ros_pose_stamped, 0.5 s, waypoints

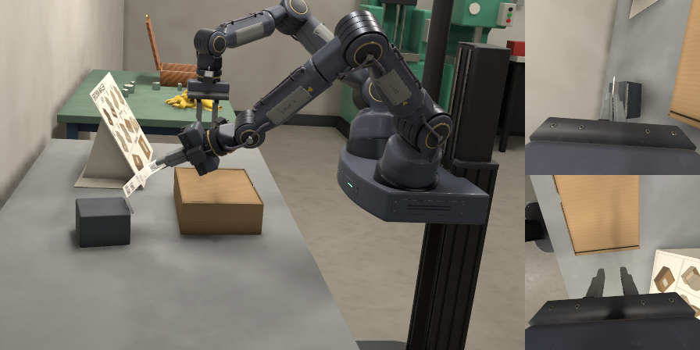R 561 -93 1002, -1 0 -100, 100 3 -1, 28. L 674 208 973, 85 -25 -46, -49 -10 -86, 0. Base. Camera 661 1673 1392, -14 -95 -28, -99 13 8
right_pose: {position: {x: 0.5611, y: -0.0927, z: 1.0016}, orientation: {x: -0.697, y: -0.717, z: 0.004, w: 0.001}}
right_gripper: {position: 0.0283}
left_pose: {position: {x: 0.6743, y: 0.2085, z: 0.9729}, orientation: {x: -0.588, y: 0.619, z: -0.451, w: 0.261}}
left_gripper: {position: 0.0001}
base: {forward: 0.0000, left: 0.0000, turn_left: 0.000}

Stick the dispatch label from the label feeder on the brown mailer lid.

right_pose: {position: {x: 0.5613, y: -0.0927, z: 1.0016}, orientation: {x: -0.697, y: -0.717, z: 0.003, w: 0.001}}
left_pose: {position: {x: 0.5279, y: 0.0897, z: 0.9749}, orientation: {x: -0.523, y: 0.647, z: -0.490, w: 0.261}}
left_gripper: {position: 0.0000}
